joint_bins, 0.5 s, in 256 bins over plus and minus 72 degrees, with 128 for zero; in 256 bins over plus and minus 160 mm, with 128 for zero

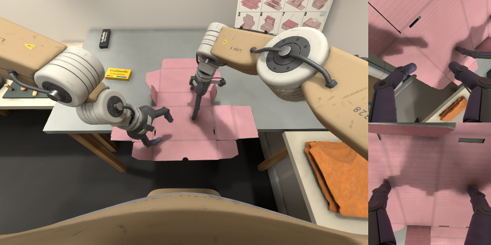R joints 85 -17 -137 29 -46 39 -25, 500 -36 17, 1 20 -98, -100 -2 -1, 126, tips 0 -75 146, 0 74 146. L joints 102 19 -120 127 -43 -26 -28, 327 67 92, 24 -38 -89, 76 -50 42, 55, tips 0 41 146, 0 -30 147. Torso joints 510. Base. Head 0 60. Camera 89 1 562, 50 0 -87, 0 -100 0

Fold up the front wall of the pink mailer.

126 127 125 125 130 130 129 255 128 128 128 128 128 128 104 108 119 132 134 87 99 73 128 119 128 128 133 127 129 128 128 128 128 128
